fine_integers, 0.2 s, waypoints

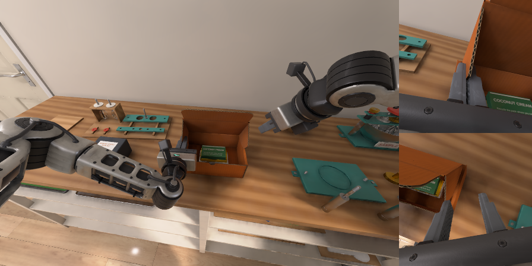R 438 -201 228, 54 12 -83, 39 -91 13, 39. L 486 57 123, 99 -9 -14, -9 -100 0, 2. Base. Head 0 42. Camera 123 0 484, 74 0 -67, 0 -100 0
43775,-20064,22754,29285,6618,9016,3897,48640,5676,12251,23233,-1055,20189,194,0,0,0,12,7347

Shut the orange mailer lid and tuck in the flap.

45083,-20289,25458,29152,10187,6260,4798,48650,5678,12223,23232,-1047,20213,47,0,0,2,10,7342
